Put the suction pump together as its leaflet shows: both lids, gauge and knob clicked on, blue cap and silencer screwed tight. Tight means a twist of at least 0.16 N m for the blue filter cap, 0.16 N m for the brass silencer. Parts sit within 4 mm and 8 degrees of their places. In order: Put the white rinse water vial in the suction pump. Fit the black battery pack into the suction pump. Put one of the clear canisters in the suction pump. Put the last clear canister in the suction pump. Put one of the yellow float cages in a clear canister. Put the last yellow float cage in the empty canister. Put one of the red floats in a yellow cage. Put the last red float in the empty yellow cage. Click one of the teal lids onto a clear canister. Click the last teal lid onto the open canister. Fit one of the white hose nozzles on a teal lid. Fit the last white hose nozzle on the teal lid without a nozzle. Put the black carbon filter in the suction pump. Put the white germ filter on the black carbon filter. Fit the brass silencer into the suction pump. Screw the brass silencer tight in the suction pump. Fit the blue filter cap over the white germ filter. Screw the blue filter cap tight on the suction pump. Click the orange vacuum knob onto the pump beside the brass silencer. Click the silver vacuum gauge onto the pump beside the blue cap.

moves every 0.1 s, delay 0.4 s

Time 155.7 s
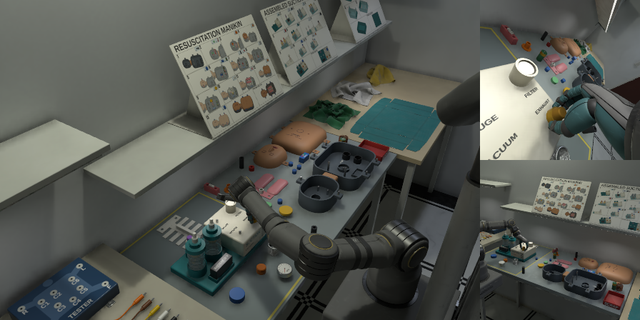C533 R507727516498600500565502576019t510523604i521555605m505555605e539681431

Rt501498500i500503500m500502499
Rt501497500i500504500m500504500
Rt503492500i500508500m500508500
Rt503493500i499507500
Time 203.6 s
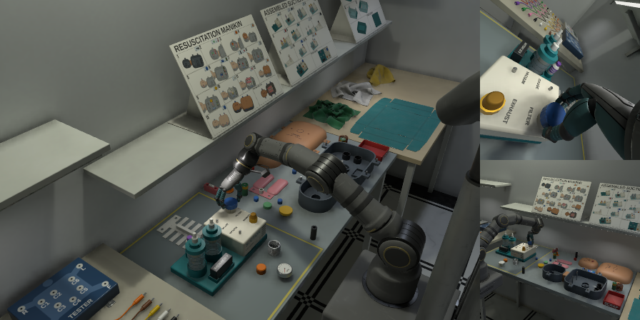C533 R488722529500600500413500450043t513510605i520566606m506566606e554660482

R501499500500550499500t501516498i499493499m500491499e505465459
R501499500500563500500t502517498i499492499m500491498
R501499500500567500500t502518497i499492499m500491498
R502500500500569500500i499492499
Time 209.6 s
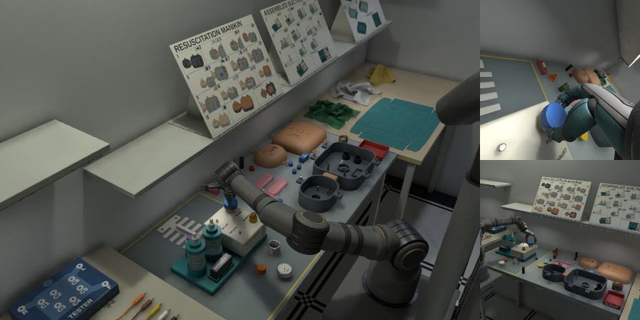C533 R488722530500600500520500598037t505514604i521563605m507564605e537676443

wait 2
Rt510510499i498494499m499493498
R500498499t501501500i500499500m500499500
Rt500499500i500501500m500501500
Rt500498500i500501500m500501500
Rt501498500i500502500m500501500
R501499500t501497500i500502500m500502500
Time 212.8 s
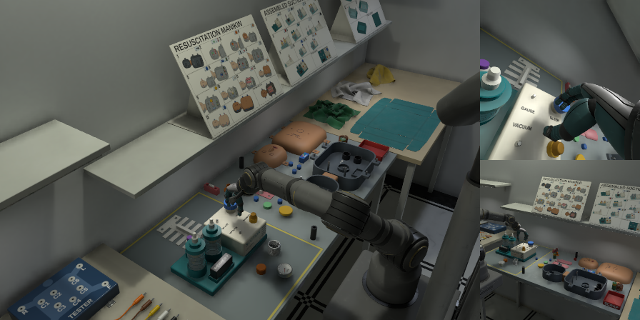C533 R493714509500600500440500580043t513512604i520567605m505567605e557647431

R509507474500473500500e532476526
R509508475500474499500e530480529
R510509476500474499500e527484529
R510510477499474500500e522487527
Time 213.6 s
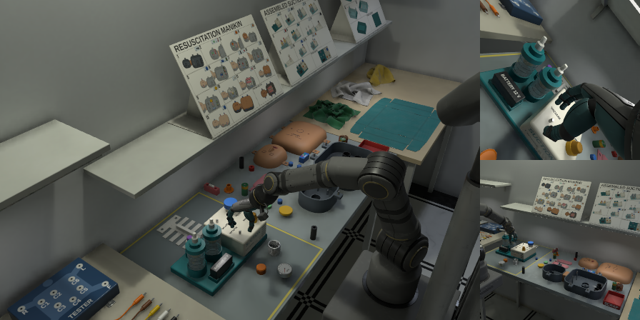C533 R498719493500600500407500538043t513512604i520567605m505567605e576632444

R514519486500474500500
R514521487500473500500
R515523489500473500500
R515524491499473500500
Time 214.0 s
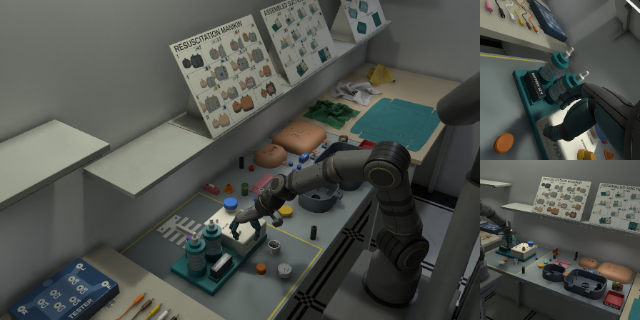C533 R502724487500600500400500509043t513512604i520567605m505567605e579631450

R516526493499475500500
R516528494499477500500
R515527495500482500500
R514525497e482510503
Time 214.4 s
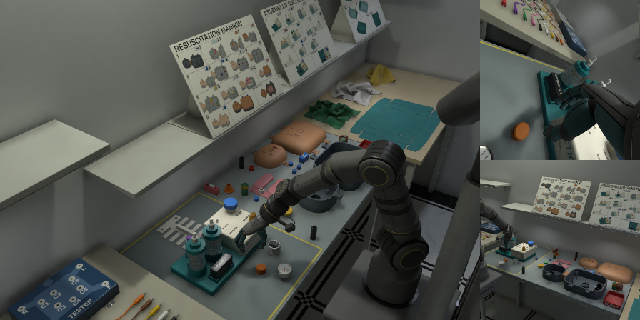C533 R507731483500600501402500481043t513512604i520567605m505567605e575632452

R510519498
hold
R503505500
hold
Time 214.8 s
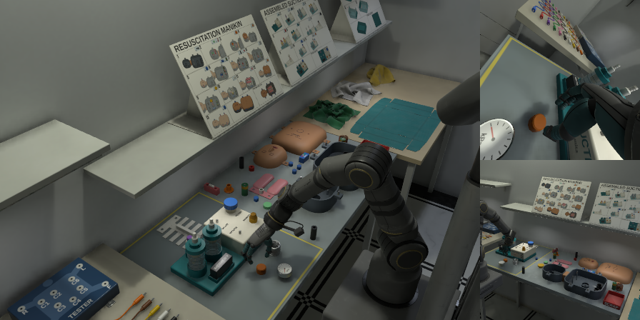C533 R511739481500600500408500460043t513512604i520567605m505567605e569635454

R501500501
hold
R500500501
R499504501
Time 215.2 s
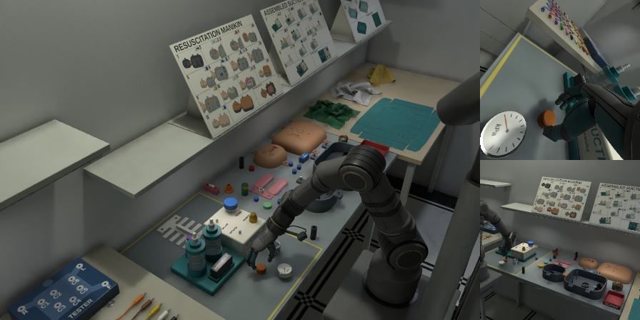C533 R513742481500600500409500459043t513512604i520567605m505567605e567636454

R499509501499500501500
R499513500
R500514500t500503500i500497500m500497500
R500512501500500500500t500505500i500495500m500495500
R500509501t500505500m500495500
Rt500504500i500495500m500495500
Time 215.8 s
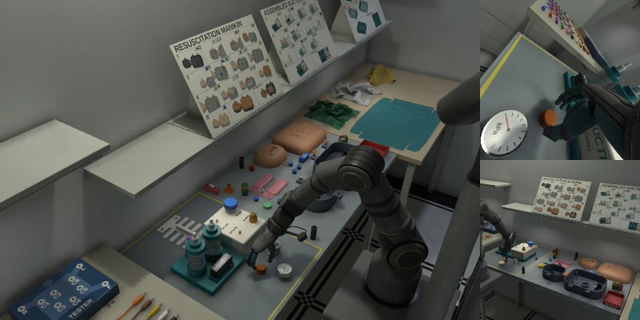C533 R513744481500600500409500459043t513512604i520567605m505567605e565637454

Rt500504500i500495500m500495500
Rt500504500i500495500m500495500
Rt500504500i500495500m500495500
Rt500499500i500495500m500495500
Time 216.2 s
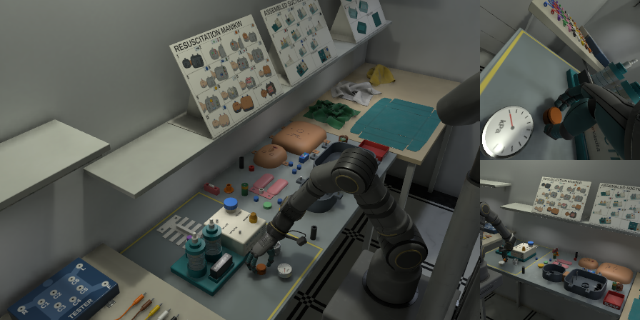C533 R512747481500600500409500459034t513516604i520562605m505562605e562639455

Rt500504499i500499499m500498499
R500495501t501513497i499496499m500496498
R500485501t502521494i499494498m500494497
R498470503500504500500t502521494i499492498m500492497
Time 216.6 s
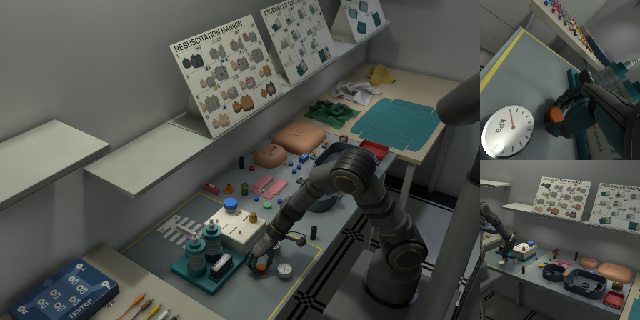C533 R512748481500600500409500459026t513518605i520557605m505557606e562639455

R494453507500509500500i499490497m499490496
R488442514500514500500t501518495m499489496
R481438523500518500500
R474444533500521500500t501519495
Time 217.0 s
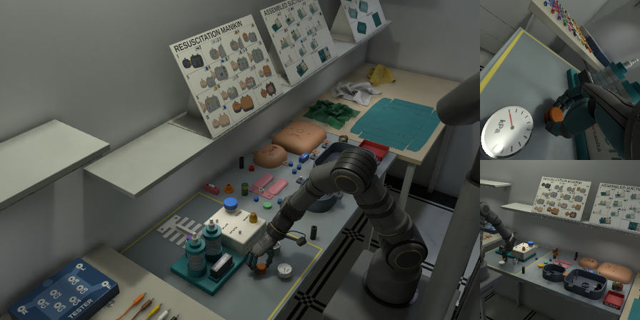C533 R512744481500600500409500459023t513521604i520557605m506557605e565637455

R468454542500523500500e497501496
R466469543500522500500
R470485538500520500500
R478499528500515500500
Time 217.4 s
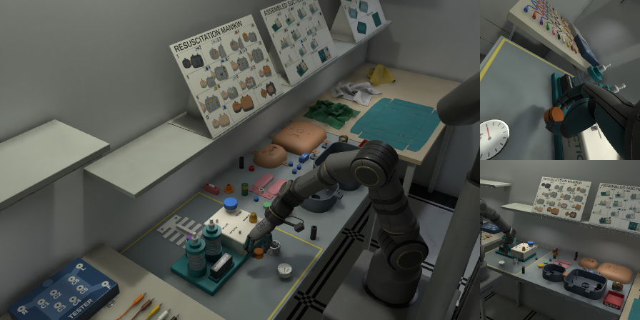C533 R509728486500600500404500473023t513521604i520556605m505557605e576632453

R487509517
R494511508
R498509503
hold
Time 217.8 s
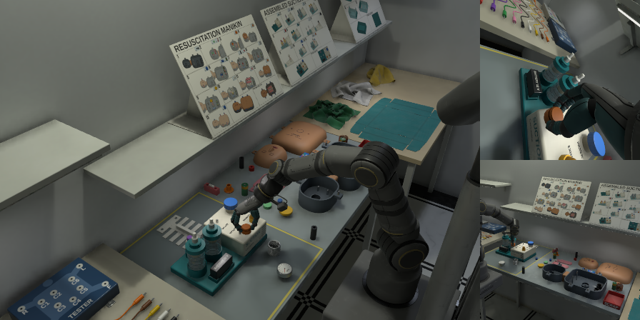C533 R499719498500600500400500496023t513521604i520556605m505557605e570634452

hold
hold
hold
R500500500t501522493i498489497m500489496
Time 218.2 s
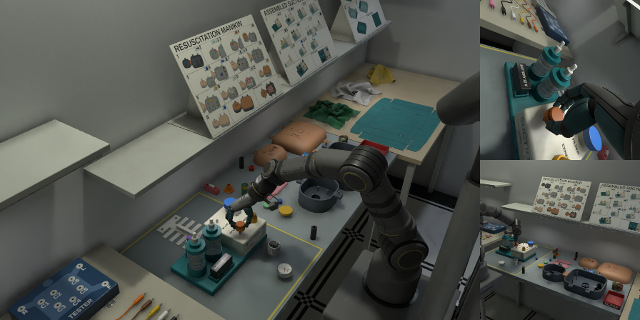C533 R496722501500600500400500501023t513521604i520556605m505557605e567636453

R499501499501500500500t501525491i498488497m500488495
R499502499t501526491i498487497m500486495
R499503499i498487496
R500504500
R500505501
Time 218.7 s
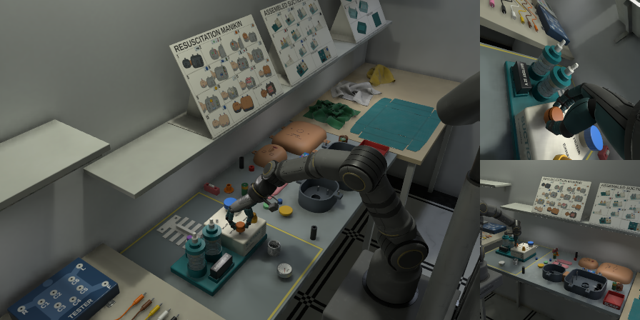C533 R496722501500600500400500501023t513521604i520556605m505557605e567636453

R500509501
R500513501t503527490
R500515501
R500514501
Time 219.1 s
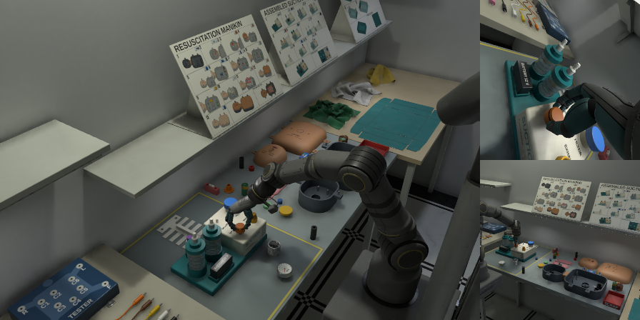C533 R496723501500600501400500501023t512521604i520555605m506556605e567636453

R500512501
R500513501
R500513501
hold
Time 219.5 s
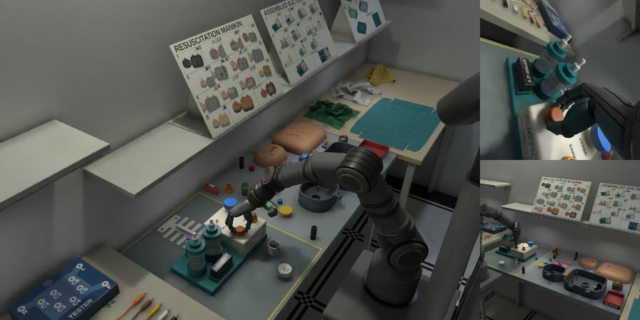C533 R496726501500600501400500501022t513521604i520555605m506556605e565637454

R501507501
R501501501
R501497501
R501495501
hold
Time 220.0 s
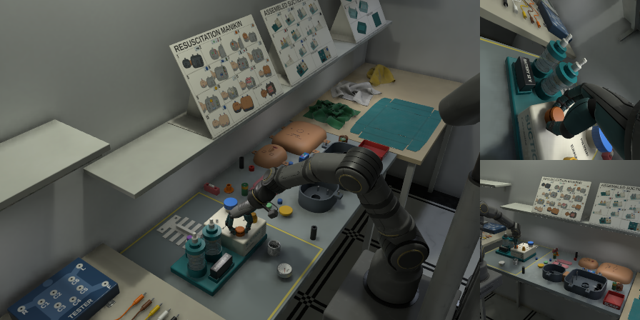C533 R496727501499600501400499501022t513520604i520555605m506555605e565638454

R501496501
hold
hold
hold
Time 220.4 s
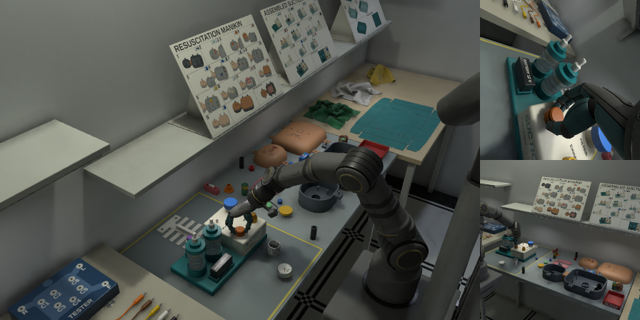C533 R496726501500600501400500501023t513520604i520555605m506556605e566637454

R500499501t501514496i499493498m500493497
R500500501t499500500i500499500m500499500
Rt500499500i500501500m500501500
Rt500499500i500502500m500502500
Rt500499500i500502500m500502500
Rt500498500i500503500m500503500
Rt500493500i500509500m500508500
Rm500508500
hold
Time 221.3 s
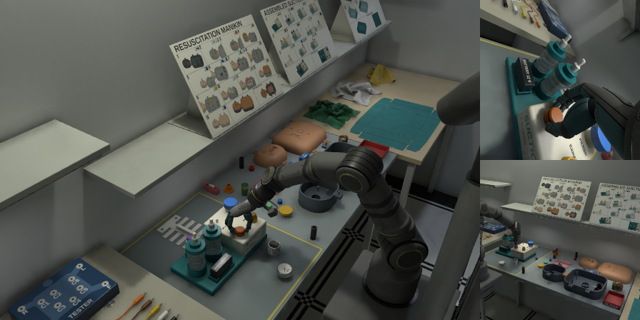C533 R496726501500600501400500501028t513517605i520558605m506559606e565637454

Rt500498500
hold
R500496501t500496500i500504500m500504500
R500488501t500492500i500509500m500509500
R503481499500498500500
